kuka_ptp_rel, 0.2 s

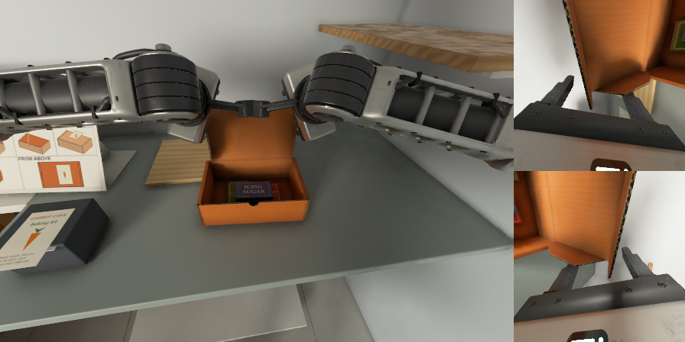R joints 88 27 -77 113 35 -86 -36, 539 -33 209, 85 12 -50, 42 41 81, 79. L joints 98 42 -86 125 40 -95 -23, 511 152 210, 85 14 -51, -53 27 -81, 89. Torso joints 339. Base. Head 6 40. Camera 124 8 387, 76 7 -64, 10 -100 0

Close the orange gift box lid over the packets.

R: PTP_REL {A1 1.85, A2 -1.38, A3 1.35, A4 -5.83, A5 9.98, A6 -0.53, A7 -4.69}
R: GRIP(77.3)
L: PTP_REL {A1 0.10, A2 -0.76, A3 2.66, A4 -5.19, A5 8.81, A6 0.53, A7 -4.17}
L: GRIP(79.9)
SET_torso({t1 1.8})
